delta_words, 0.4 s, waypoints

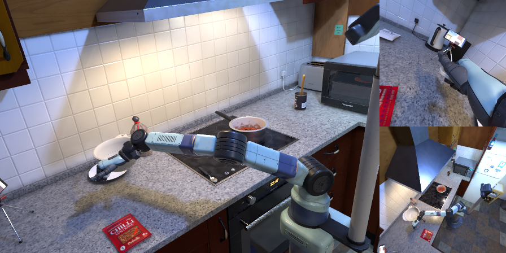R -414 646 932, -33 89 -31, -89 -40 -21, 0, tips 64 96 78, 22 46 66, 5 46 62, -12 43 57, -29 45 53. Camera 755, -4 41 91, 99 11 0

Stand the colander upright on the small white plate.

R left 50 down 31 away 50 tipaway 1 ccw 2 tipleft 1t500499501i500500497m500501498r500501498l500500499
